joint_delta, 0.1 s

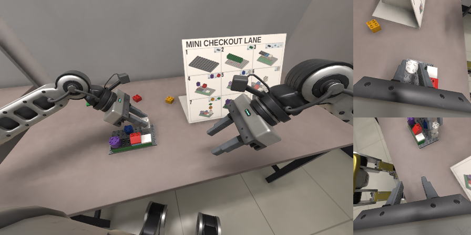R joints 68 48 -60 129 -78 76 -24, 307 -50 106, -12 58 -81, 98 20 0, 48. L joints 26 66 -24 127 -91 68 -22, 385 185 57, 26 -59 -77, -91 -40 0, 30. Torso joints 257. Base. Camera 119 15 372, 68 13 -72, 19 -98 0

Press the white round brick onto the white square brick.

L494502500498498495496470 B500500500
